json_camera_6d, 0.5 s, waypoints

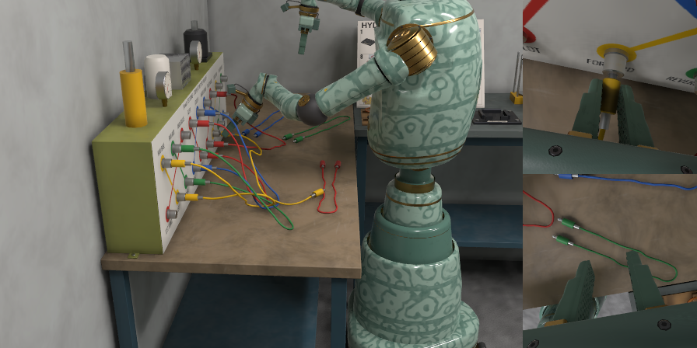R 143 -439 2252, -14 91 39, 11 -38 92, 34. L -115 -139 2110, -63 68 38, 13 -39 91, 17. Base. Camera 1586, -3 -92 -39
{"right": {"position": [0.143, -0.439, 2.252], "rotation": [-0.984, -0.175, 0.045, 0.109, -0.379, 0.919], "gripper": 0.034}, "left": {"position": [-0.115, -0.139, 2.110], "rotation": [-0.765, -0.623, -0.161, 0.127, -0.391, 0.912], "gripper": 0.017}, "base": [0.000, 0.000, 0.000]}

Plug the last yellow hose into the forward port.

{"right": {"position": [0.141, -0.439, 2.252], "rotation": [-0.984, -0.173, 0.045, 0.109, -0.379, 0.919], "gripper": 0.034}, "left": {"position": [-0.133, -0.138, 2.112], "rotation": [-0.768, -0.620, -0.162, 0.125, -0.393, 0.911], "gripper": 0.008}, "base": [0.000, 0.000, 0.000]}
